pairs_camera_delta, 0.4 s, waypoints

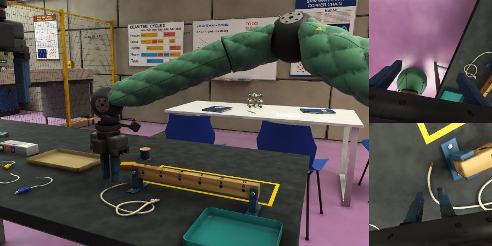R -209 150 860, -1 98 19, 80 12 -59, 28. L -301 -37 474, -1 98 19, 35 -18 92, 110. Camera 1202, 1 -98 -19

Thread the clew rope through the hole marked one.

R: position x=-1 y=+8 z=+1 rotation rx=+0.3 ry=-0.6 rz=+0.2 grip=-5 | L: position x=+0 y=+0 z=+0
